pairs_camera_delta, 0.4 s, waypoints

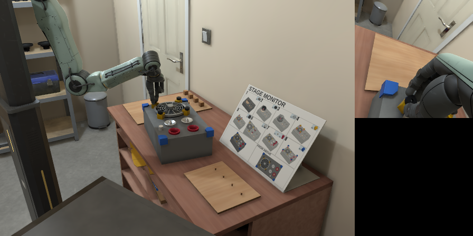R -118 -92 1498, 1 90 44, 8 -44 89, 14, tips 20 39 148, 30 71 150, 8 72 149, -13 48 77. Base. Camera 747, -2 -90 -45

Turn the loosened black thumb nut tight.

position x=+0 y=+0 z=-1 rotation rx=+0.3 ry=+14.8 rz=+7.4 grip=-13 thumb thumb_x=+3 thumb_y=+29 thumb_z=-11 index index_x=-3 index_y=-17 index_z=-6 middle middle_x=+0 middle_y=-15 middle_z=-6 ring ring_x=+0 ring_y=+1 ring_z=-5
